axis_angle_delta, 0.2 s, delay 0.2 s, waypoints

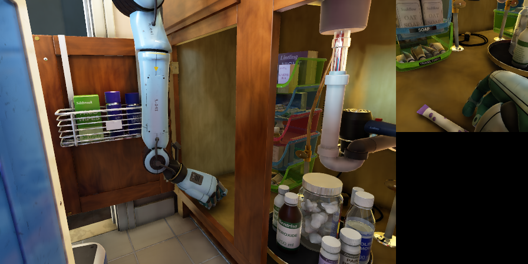R 488 -598 169, 45 -28 -85, -53 -85 0, 19, tips 20 30 128, 20 82 129, 7 52 89, -12 48 79, -26 46 71. Camera -198 -390 584, 94 -24 -24, -25 -97 -3

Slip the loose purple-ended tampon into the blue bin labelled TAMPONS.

position: 0.1 0.2 -2.1; rotation: 0.03 0.15 -0.99 0.1; gripper: 1.9; thumb: -0.1 -0.1 -0.1; index: 0.0 0.0 0.0; middle: 0.1 0.0 0.0; ring: 0.0 0.0 0.0; little: 0.1 0.0 -0.1
